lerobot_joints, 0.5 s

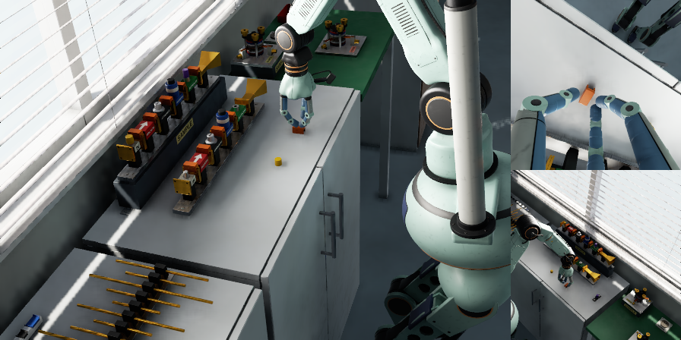R joints 19 19 118 5 36 -113, 381 -139 44, 0 0 -100, 1 100 0, 19, tips 0 -36 147, 7 4 147, -8 4 147. Torso joints 272. Base. Camera -125 1326 1002, 33 -74 -58, -93 -35 -9
{"j1.pos": 19.4, "j2.pos": 18.8, "j3.pos": 118.3, "j4.pos": 4.7, "j5.pos": 35.5, "j6.pos": -112.6, "grip.pos": 14, "thumb_x.pos": 0.0, "thumb_y.pos": -36.0, "thumb_z.pos": 146.6, "index_x.pos": 7.4, "index_y.pos": 4.0, "index_z.pos": 146.6, "middle_x.pos": -7.6, "middle_y.pos": 4.3, "middle_z.pos": 146.6, "t1.pos": 272.5, "forward.pos": 0.0, "left.pos": 0.0, "turn_left.pos": 0.0}

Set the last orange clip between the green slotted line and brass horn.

{"j1.pos": 18.8, "j2.pos": 21.6, "j3.pos": 117.3, "j4.pos": 4.7, "j5.pos": 33.7, "j6.pos": -113.0, "grip.pos": 0, "thumb_x.pos": 0.0, "thumb_y.pos": -27.0, "thumb_z.pos": 146.5, "index_x.pos": 3.4, "index_y.pos": 2.0, "index_z.pos": 146.6, "middle_x.pos": -3.6, "middle_y.pos": 2.3, "middle_z.pos": 146.6, "t1.pos": 272.5, "forward.pos": 0.0, "left.pos": 0.1, "turn_left.pos": 0.0}
